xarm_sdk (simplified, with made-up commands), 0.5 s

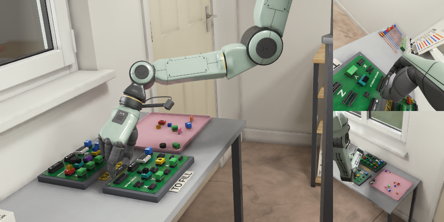R 315 492 62, 19 9 -98, -39 92 1, 29, tips 19 23 149, 19 88 150, 8 55 76, -13 51 67. Camera -623 1045 576, 75 -58 -32, -64 -77 -9
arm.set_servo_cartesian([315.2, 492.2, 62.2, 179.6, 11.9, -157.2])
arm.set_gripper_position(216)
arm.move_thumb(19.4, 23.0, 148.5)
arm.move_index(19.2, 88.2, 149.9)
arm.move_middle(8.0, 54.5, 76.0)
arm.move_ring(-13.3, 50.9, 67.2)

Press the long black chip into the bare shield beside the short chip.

arm.set_servo_cartesian([315.2, 492.8, 52.9, 179.2, 12.0, -157.2])
arm.set_gripper_position(104)
arm.move_thumb(19.4, 41.0, 144.5)
arm.move_index(21.6, 69.3, 146.0)
arm.move_middle(8.0, 54.1, 76.2)
arm.move_ring(-14.3, 51.9, 67.2)
